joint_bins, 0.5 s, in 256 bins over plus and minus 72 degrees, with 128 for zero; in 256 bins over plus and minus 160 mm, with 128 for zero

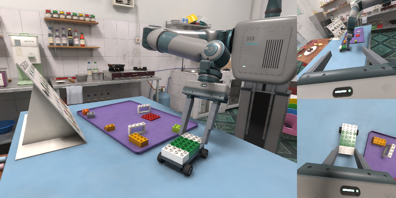R joints 91 20 -102 103 -117 76 85, 662 -28 895, 41 2 -91, 6 -100 0, 62. L joints 31 56 -2 106 -61 79 -53, 561 304 1109, 25 -90 -35, -97 -20 -17, 128. Torso joints 684. Base. Camera 1102 204 1135, -70 -67 -26, -69 72 1

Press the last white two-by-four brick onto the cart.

130 129 129 131 127 130 130 104 128 128 128 129 128 128 128 255 128 128 128 128
